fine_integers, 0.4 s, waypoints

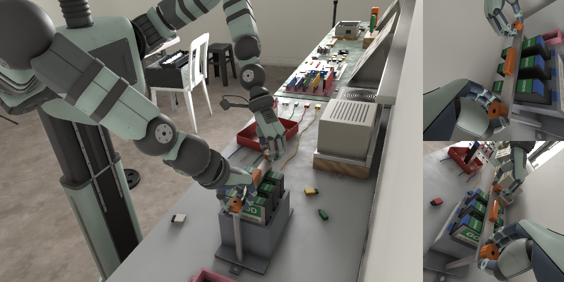R 506 -113 184, -1 0 -100, 39 92 -1, 21, tips 11 22 104, 18 55 105, 3 57 105, -11 50 102. L 507 88 184, -1 0 -100, -78 63 1, 20, tips 13 -24 104, 18 -57 105, 2 -56 105, -10 -51 102. Base. Camera 758 -570 650, -46 73 -51, 87 48 -11
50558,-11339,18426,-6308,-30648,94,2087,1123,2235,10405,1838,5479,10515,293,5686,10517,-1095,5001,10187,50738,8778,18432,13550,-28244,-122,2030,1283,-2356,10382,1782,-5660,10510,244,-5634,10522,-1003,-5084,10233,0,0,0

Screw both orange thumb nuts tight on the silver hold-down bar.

50663,-11042,18474,-17135,-26202,134,668,1518,3475,10105,1732,4717,10312,301,5170,10355,-1096,4992,10189,50917,8856,18464,2152,-31265,29,590,1317,-3501,10108,1737,-4706,10264,354,-5080,10315,-1005,-5072,10234,3,-5,0
